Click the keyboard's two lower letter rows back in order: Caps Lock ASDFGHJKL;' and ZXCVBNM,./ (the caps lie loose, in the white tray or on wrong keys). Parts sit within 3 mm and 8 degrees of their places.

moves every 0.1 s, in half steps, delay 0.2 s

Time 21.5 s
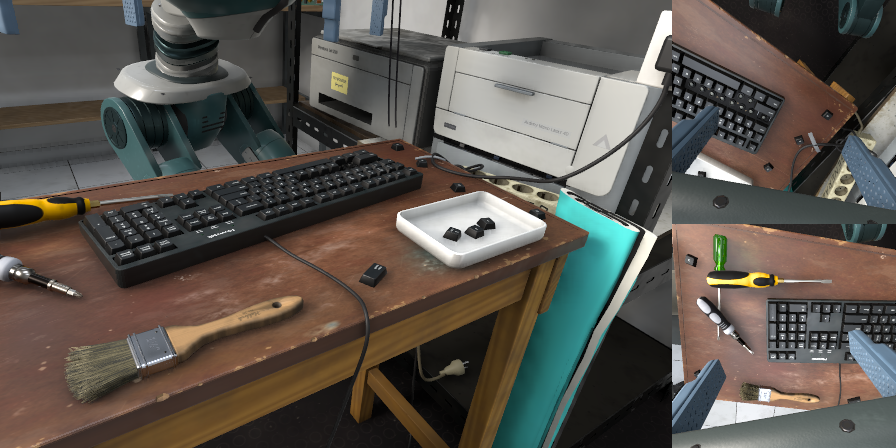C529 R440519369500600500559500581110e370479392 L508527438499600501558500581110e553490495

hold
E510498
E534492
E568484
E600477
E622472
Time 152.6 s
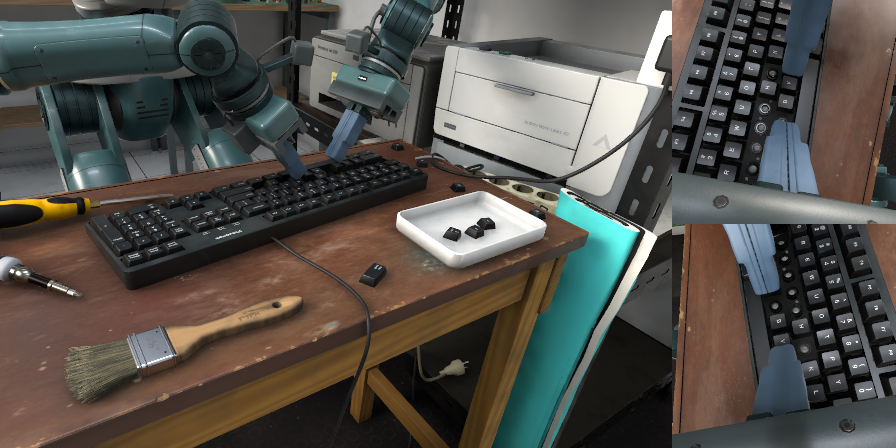C529 R491567401544582536564500423000e393528372 L502566413457582464436500577000e542507505

L502532499
L502546499
L501548502
hold
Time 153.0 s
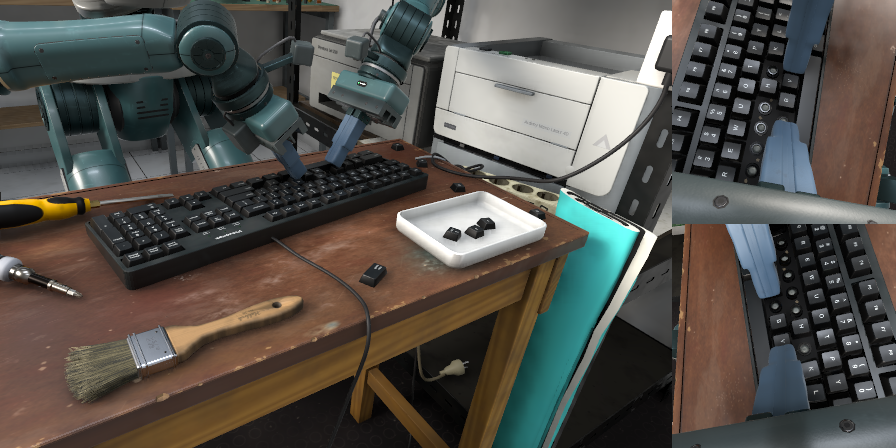C529 R491567401544583536564500423000e393528372 L502568413456582462436501577000e541509505

L503548503
hold
R502508499 L501546502
R502498499 L501532502
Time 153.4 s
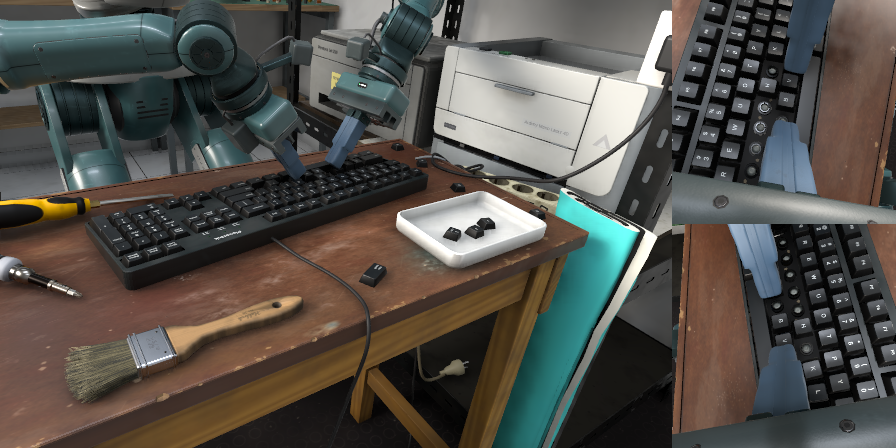C529 R491567401544582536564500423000e393528372 L502568413455581462436501577000e541509506

R500488497 L501514502e502494493
R499478490 L501500502
R496476480 L499486498503500497522
R493484467 L488474489
R490500461 L476472478
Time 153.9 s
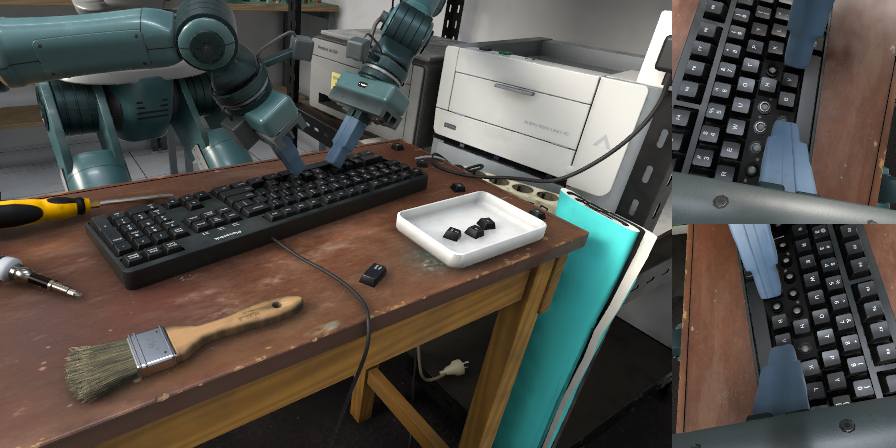C529 R491564399543583536564500423000e393527371 L502566413456582464436499577000e542507505

R493514470 L463482466500498500500
R496520485 L455492459
R498522494 L463504466
R499524498 L476512478
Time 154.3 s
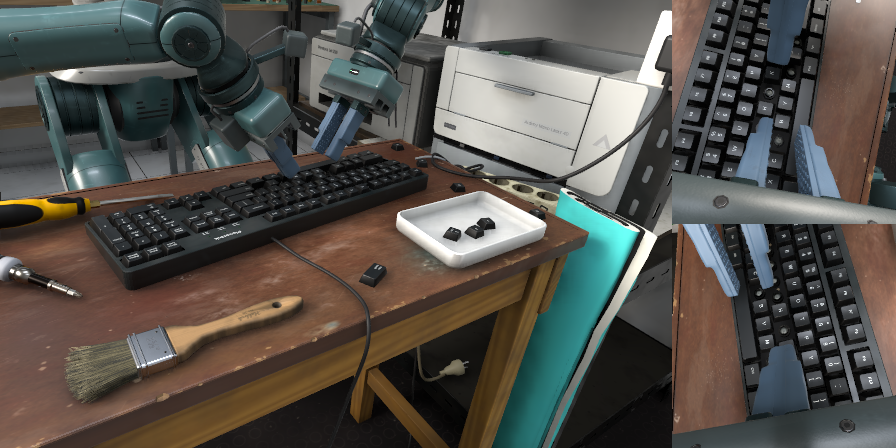C529 R489565393543583536564501423000e391526370 L495562406457583464435499576022e541507497

R500526500 L489512491
R500532500
R500534500
hold
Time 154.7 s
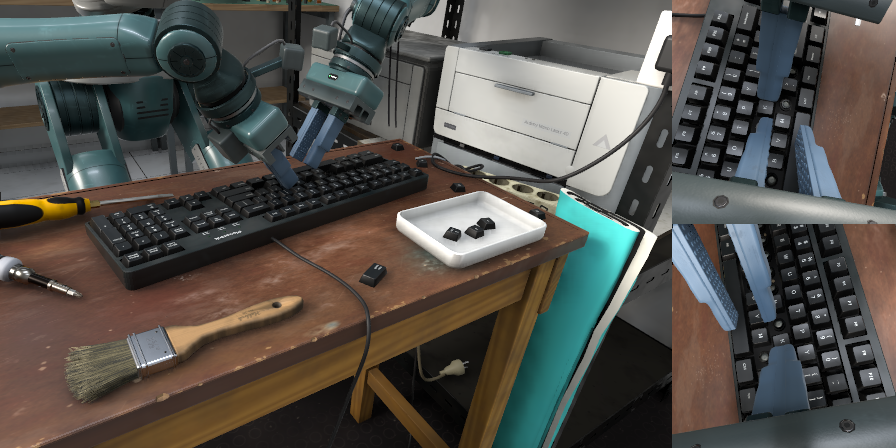C529 R489567393544582536564500423000e390527371 L491564404457583464435500576022e540508494

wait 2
R501534502498500504500
hold
L503502497
L505502496
hold
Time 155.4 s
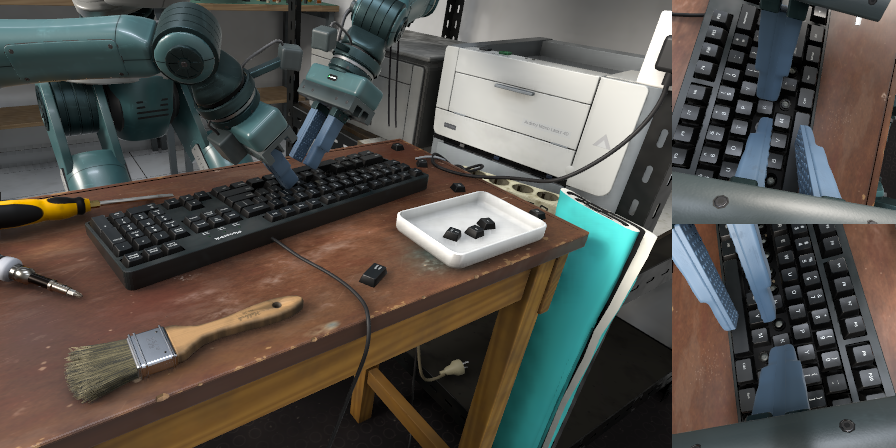C529 R489567393544582537564500423000e390527371 L491564404457583464435500576022e540508494

hold
hold
L502512499
L502522499
L500526500
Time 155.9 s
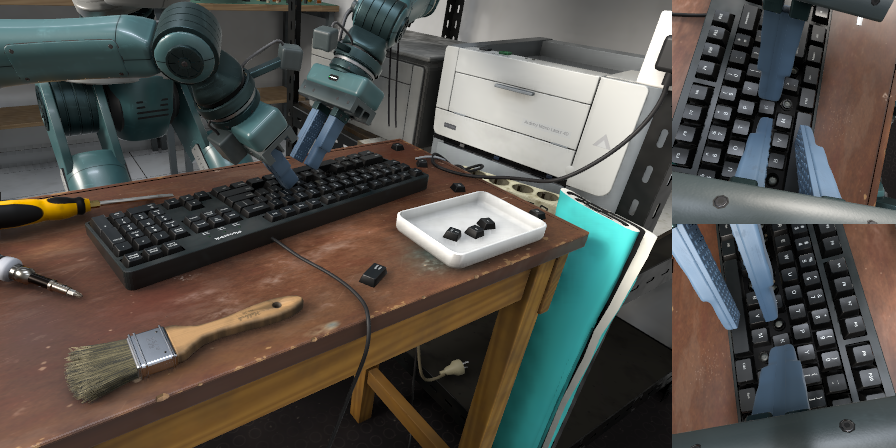C529 R489567393544582537564500423000e390527371 L492565403457583464435500576022e540509494

L502520499
L502512499
hold
hold
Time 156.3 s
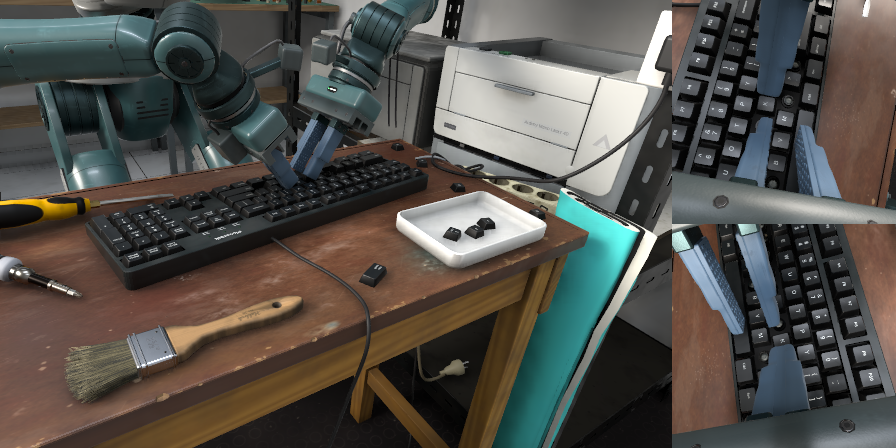C529 R489567393544582537564500423000e390527371 L491568404457582463435500576022e539510494

L503508500501498502497
hold
L504508499
L504508499502500499500
hold
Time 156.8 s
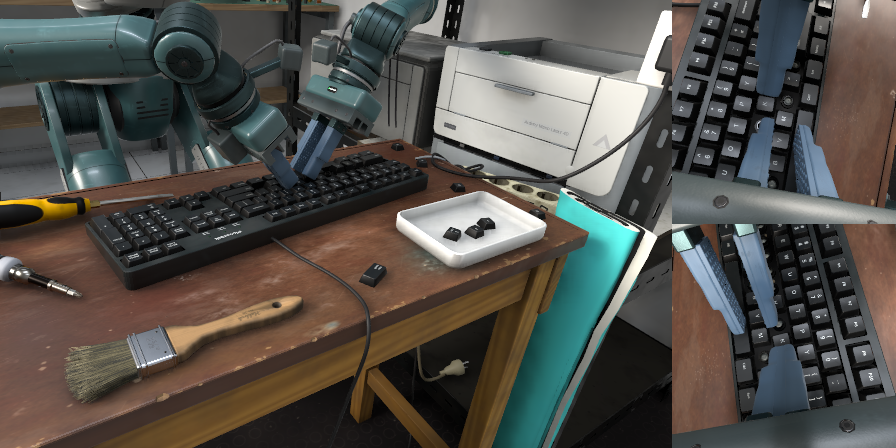C529 R489567393544582537564499423000e390527371 L491568404456582463435499576020e539510494

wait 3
L504504499
L504502499
hold
hold
L504502499500500500496
hold
L503504500501500502496
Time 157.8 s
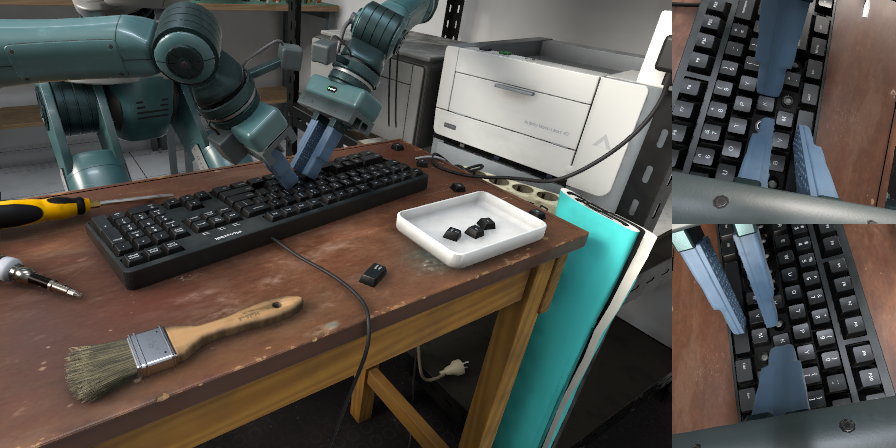C529 R489567393544582537564500423000e390527371 L491568404457582464435500576016e539510494

hold
L502504499502500499496
hold
hold
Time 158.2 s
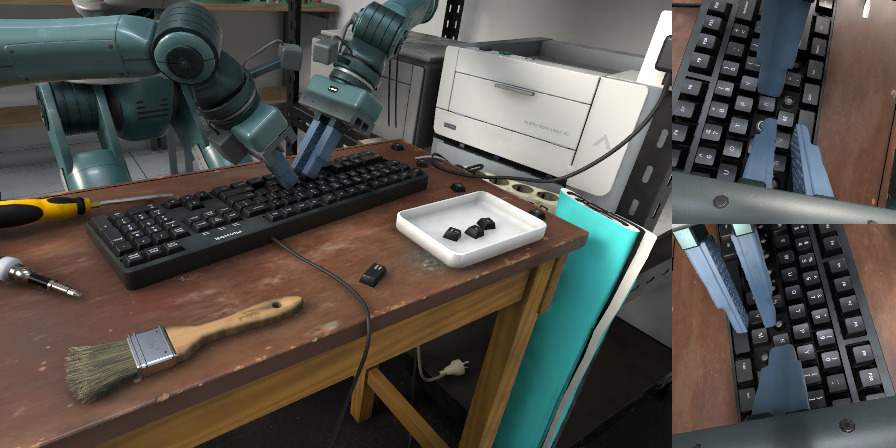C529 R489567393544582537564500423000e390527371 L492568403457583464435500576015e539510494

hold
L503500500497500500490
L503498500495500497500
L500496500495500494500
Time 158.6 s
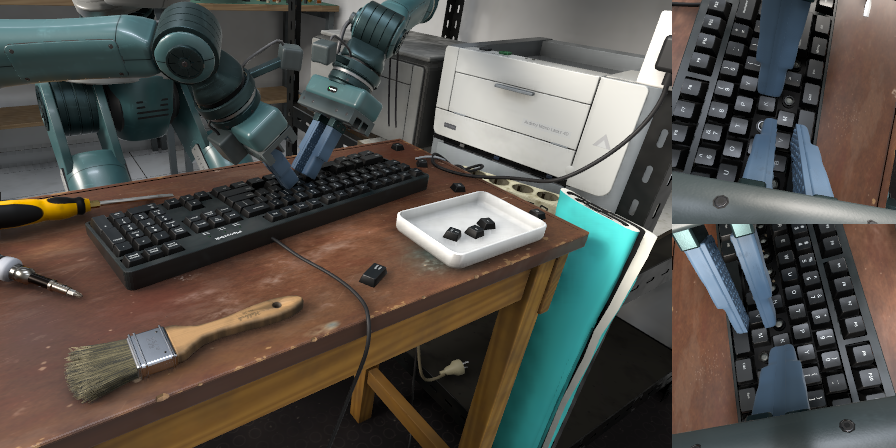C529 R489567393544582537564500423000e390527371 L492568404457582463435501576014e539510494

R498534501 L500494500495500494500
L502496499493500495500
L502502499495500497495
L502502499
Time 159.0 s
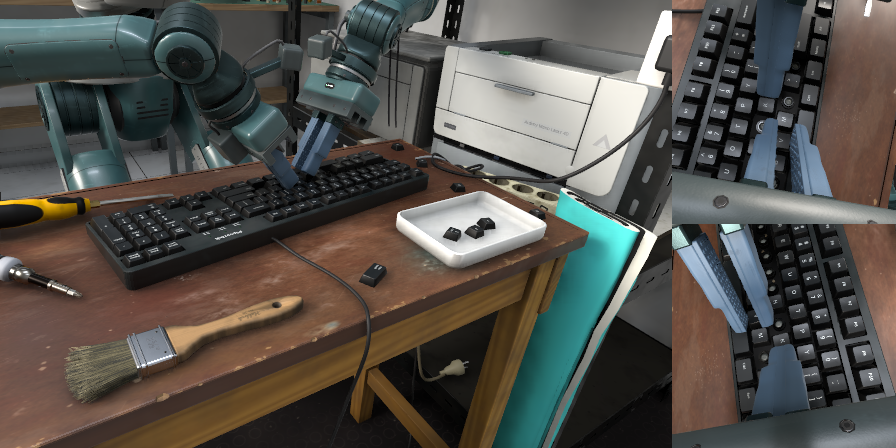C529 R489567393545582537564499423000e390527371 L491566404460583460435506576000e540510495

hold
hold
R502502499500500500500
hold
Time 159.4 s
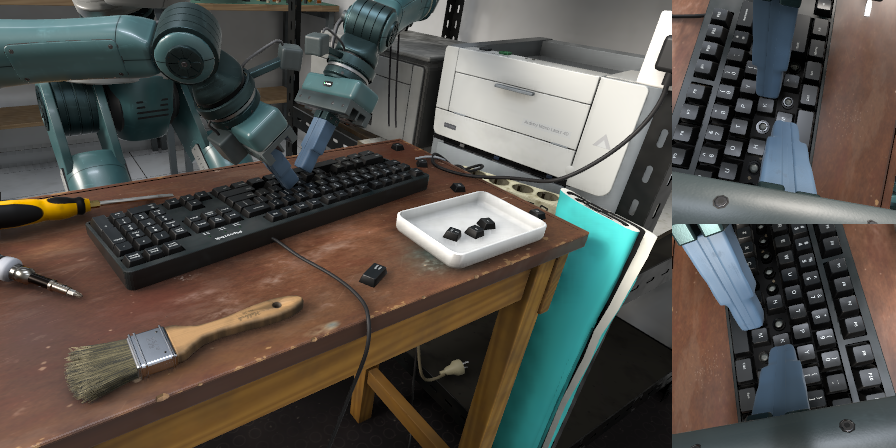C529 R489567393545582537564499423000e390527371 L491566404461582458435508576000e540510496

hold
hold
hold
hold
